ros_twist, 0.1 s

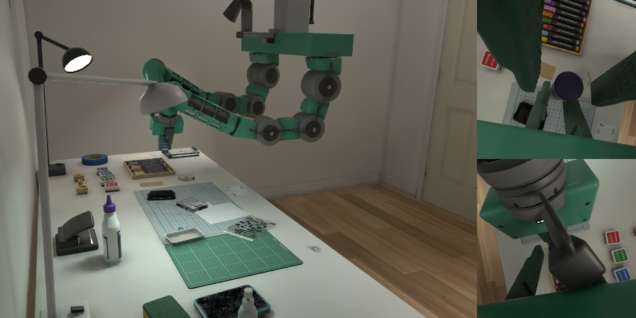R 558 50 961, 0 44 -90, 100 0 0, 48. L 557 59 896, 0 -43 -90, -100 1 0, 23. Base. Camera 936 1583 1298, -39 -88 -27, -91 41 2

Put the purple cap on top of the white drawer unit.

right_twist: {linear: {x: -0.005, y: 0.020, z: -0.028}, angular: {x: 0.00, y: 0.00, z: 0.00}}
right_gripper: {position: 0.031}
left_twist: {linear: {x: 0.000, y: 0.000, z: 0.000}, angular: {x: 0.00, y: 0.00, z: 0.00}}
left_gripper: {position: 0.014}
cmd_vel: {linear: {x: 0.000, y: 0.000}, angular: {z: 0.00}}
